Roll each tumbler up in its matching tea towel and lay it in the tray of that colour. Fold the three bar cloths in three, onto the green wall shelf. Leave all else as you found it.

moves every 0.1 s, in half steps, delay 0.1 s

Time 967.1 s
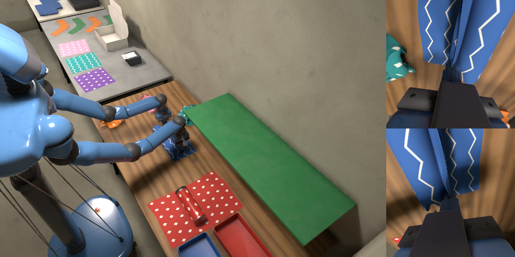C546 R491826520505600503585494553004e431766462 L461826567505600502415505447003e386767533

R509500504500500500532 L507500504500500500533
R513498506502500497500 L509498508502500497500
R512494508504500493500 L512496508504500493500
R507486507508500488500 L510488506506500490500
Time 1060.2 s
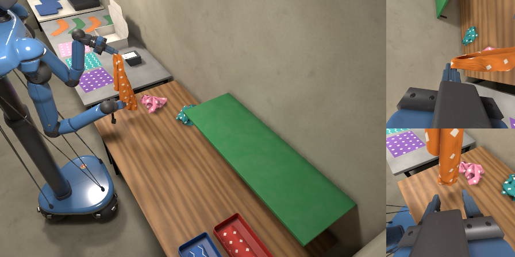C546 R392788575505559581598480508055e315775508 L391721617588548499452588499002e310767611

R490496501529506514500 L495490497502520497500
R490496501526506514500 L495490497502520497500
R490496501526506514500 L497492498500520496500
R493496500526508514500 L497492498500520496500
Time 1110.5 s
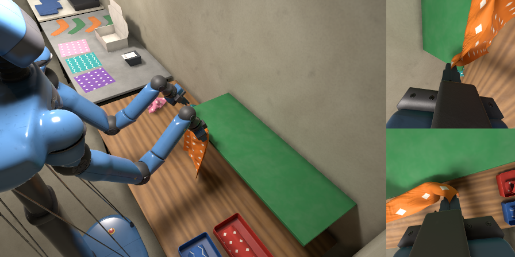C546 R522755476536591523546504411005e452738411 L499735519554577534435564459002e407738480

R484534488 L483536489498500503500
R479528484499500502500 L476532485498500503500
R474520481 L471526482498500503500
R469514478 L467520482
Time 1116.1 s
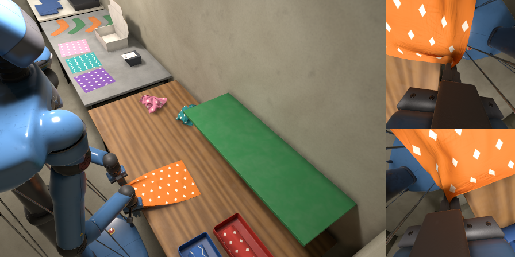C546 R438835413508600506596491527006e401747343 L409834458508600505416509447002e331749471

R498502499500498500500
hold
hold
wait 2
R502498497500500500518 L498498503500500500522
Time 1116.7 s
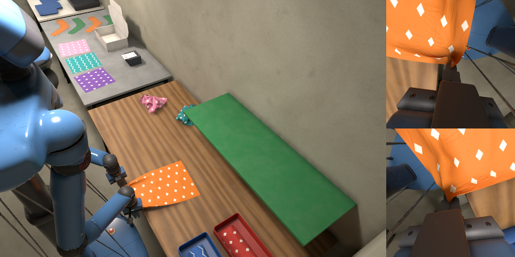C546 R437835413507600505595492529006e401747342 L408835458507600504416508447002e331749471

R504498493500500500532 L496498507500500500536
R506498490 L494498510
R508496486500500500534 L490496515500500500528
R511492483500498500500 L487492518
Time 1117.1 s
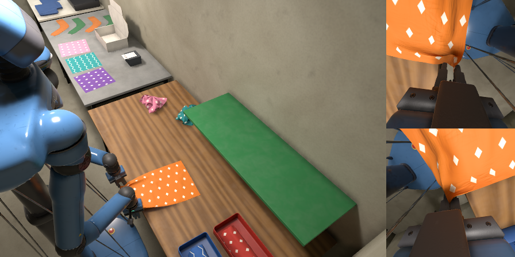C546 R438835411507600505595492529008e400747342 L408835459507600504416508447026e330749471

R511488479498494499522 L484486521500500500506
R516482470498492499500 L483478527
R522474469500492500504 L481470531
R520462475500490500500 L493452526
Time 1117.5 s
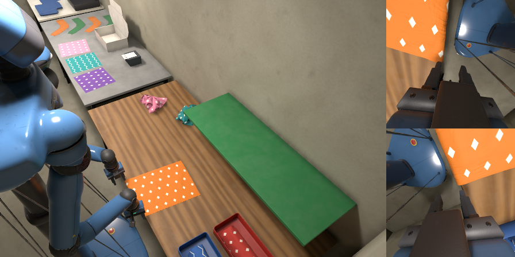C546 R441832407507600505594492532044e394746342 L404832464507600504416508447046e325747468

R518450486498490499500 L508438521500502500500
R527440503498492499500 L530432524
R538436519498494499500 L547434527502502501503
R549438528498494499500 L558440532502504501500
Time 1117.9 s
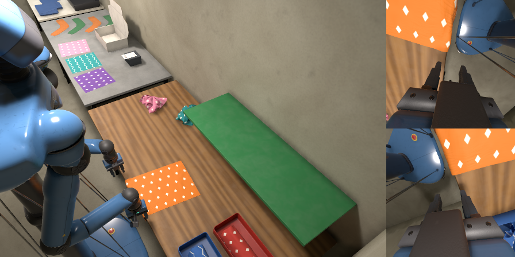C546 R446822404507600505592491539048e388745344 L406819469508600504415508448046e323747463

R554446534498494499500 L563450535
R561456538500496500500 L569466536499502502500
R564466540499496502500 L574478537499502502500
R565478543 L578488537499504502500
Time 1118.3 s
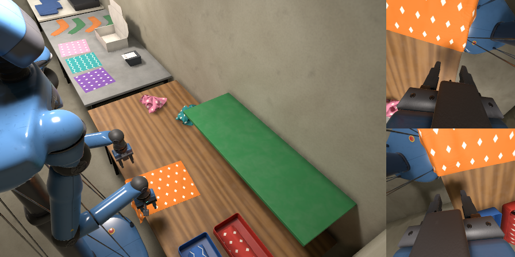C546 R457810411508600505590491543048e394749353 L420808477507600504414508450049e337751461

R568488545498498503500 L580492534498504503500
R570492546 L581492532500502504500
R569492548498500503500 L582492530501502503500
R567494547 L582494530499502502500
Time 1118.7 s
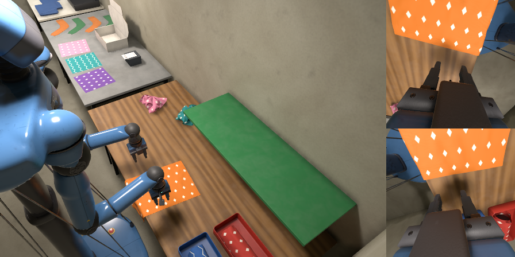C546 R472806420505600504589494544048e408753367 L437806484505600502413505452049e357754465

R567494547499500502500 L582496528499502502500
R566494549499500502500 L583496526499502502500
R566496549498500503500 L581496525499502502500
R566496549 L583496526499502502500
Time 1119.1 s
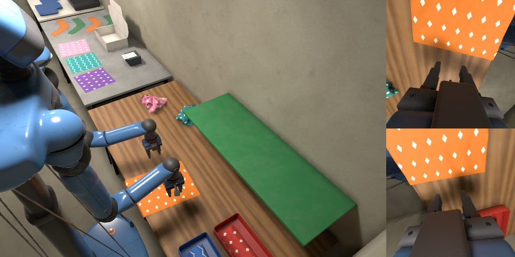C546 R487805431503600502590496544048e424753380 L456805490503600501412503453049e377752470

R566496549499500502500 L584498524499502502500
R566498549499500502500 L584498524499502502500
R565498548499500502500 L581498522499502502500
R549498538 L563496516
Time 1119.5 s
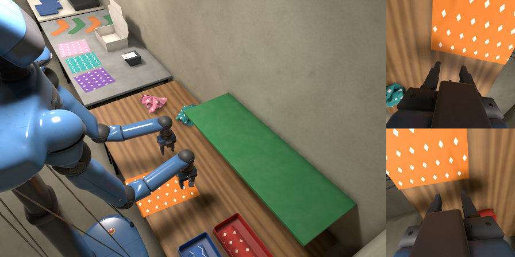C546 R502805442501600501590499544048e439749392 L474805496501600500411501455049e397745475

R533498526500500500500 L543498510
R514498511 L520498506500500500500
R503496502
hold
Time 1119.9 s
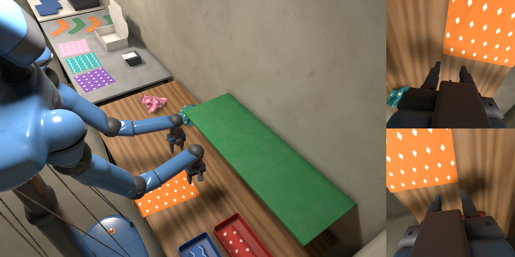C546 R511805448500600500590500544048e448745398 L485805499499600500411499455049e408739478

hold
hold
R500508500e500506500 L501508498e500508500
R500522500e500520500 L501522498e500522500
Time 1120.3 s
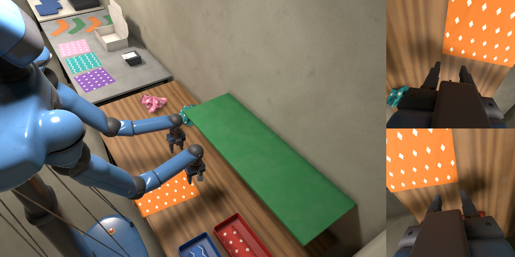C546 R510804448500600501590500544048e448745398 L484804499500600500411500455049e408739478

R500536500e500534500 L500536500e500536500
R500546500e502540501 L500546500e500542500
R500552500e502542501 L500552500e502540501
R500546500e500540500 L500546500e500540500
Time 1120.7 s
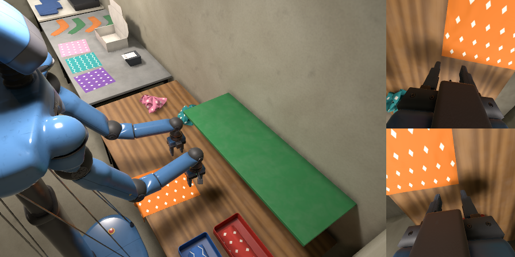C546 R511812448500600500590500544048e448751398 L485812499500600500411500455049e408745478

R500538500e500540500 L500538500e499542502
R500536500e500540500 L500536500e499542502
R498540499e500540500 L498540499e499542502
R498540499e500540500 L500540500e499540502
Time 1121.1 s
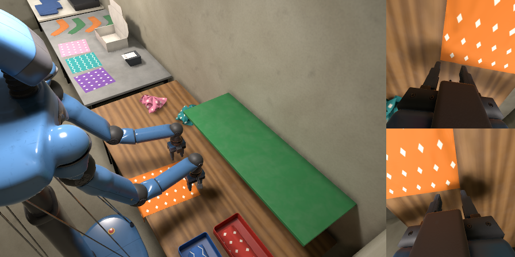C546 R511822448500600500590500544048e448760398 L485822499500600500411500455049e408754478

R500538500e500540500 L500538500e499540502
R500534500e500540500 L500534500e499542502
R500524500e500538500 L500524500e497540501
Re500522500 L500510500e497524501
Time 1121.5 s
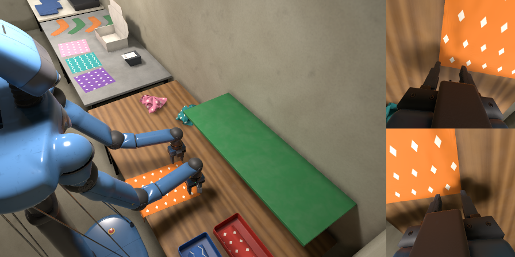C546 R511831448500600501590500544048e448769398 L485831499500600500411500455049e408763478

hold
hold
R498502499
hold
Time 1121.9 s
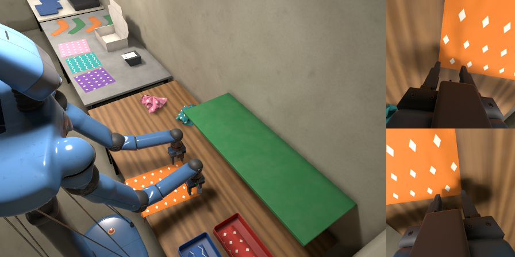C546 R511832448500600501590500544048e448772398 L485832499500600500411500455049e408766478

R500504500 L500502500
R499516502500498500500 L500516500
R499530502498498499500 L501532503
R499532502 L501534503
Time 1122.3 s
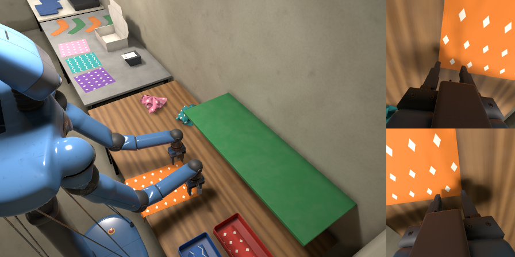C546 R510833448500600501589500545048e448772398 L485833499500600500411500455049e408766478

R501526503 L502526501
R499518502 L500518500
R500512500 L500512500
L498504499499500497497
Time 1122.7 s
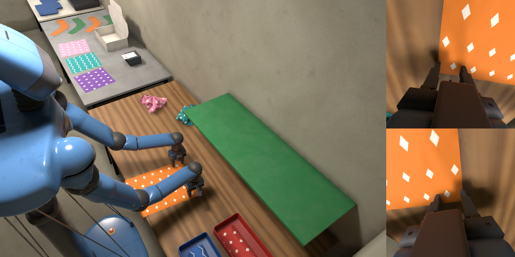C546 R510839448500600500589500545048e448772399 L485839499500600500411500455049e410765479

R498504499500500500490 L498504499500500500490
R497504498499500502490 L497504498499500502490
R493504496499500502490 L493504496500500500490
R492504495500500500490 L490504496
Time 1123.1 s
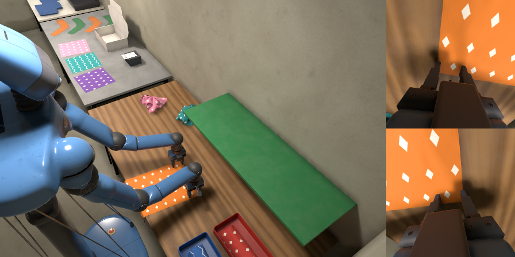C546 R510840448500600500589500545044e448771399 L485839499500600500411500455049e409765479

R489504495500500500490 L489504495
R489504495500500500490 L489504495500500500490
R490504494500500500490 L489504495499500502490
R490504494499500502490 L490504496499500502490
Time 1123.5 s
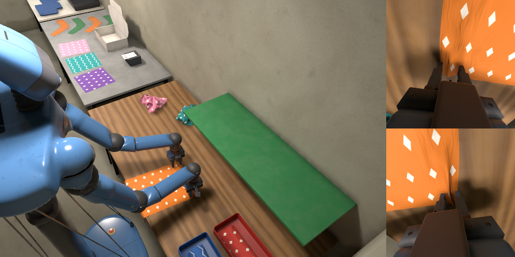C546 R509840448501600500589500545024e446773398 L483839498501600500411501455039e407767478

R490504494499500502491 L492504495
R489504495500500500493 L488504493500500500500
R487504494 L487504494500500500490
R492504495499500502495 L489504495500500500490
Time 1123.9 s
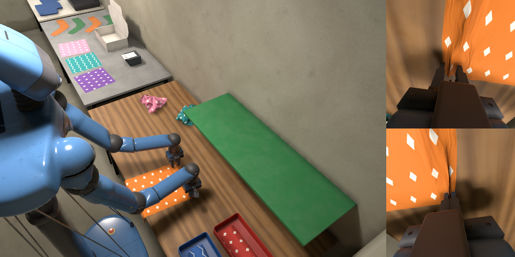C546 R507840447501600500589500545005e445774397 L481839497500600500411500455029e405768477

R495504497 L495504497500500500490
L498504499499500502491
L500504500499500502495
L500504500500500500495
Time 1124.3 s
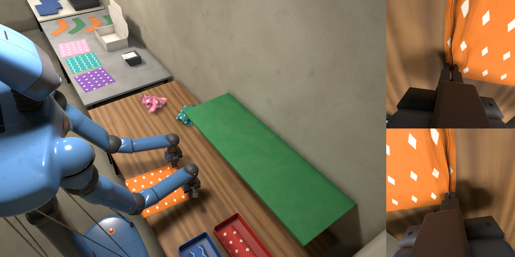C546 R506840446500600500589500545002e444774396 L480839497500600500411500455010e404769477

hold
hold
hold
R504498505501498498500 L502498504501498498500
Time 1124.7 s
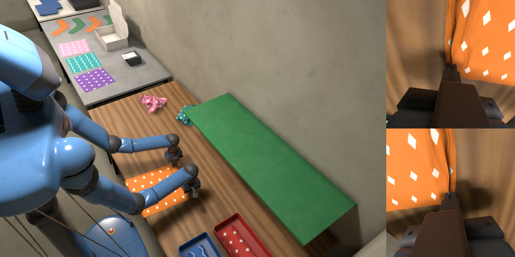C546 R506840446500600500589500545002e444774396 L480839497501600500411500455003e404769477

R511490512503496495500 L508492510502498497500
R523486524505496492500 L519486519505496492500
R532486532507496488500 L525484528507494488500
R536488537508494486500 L526488533508494486500
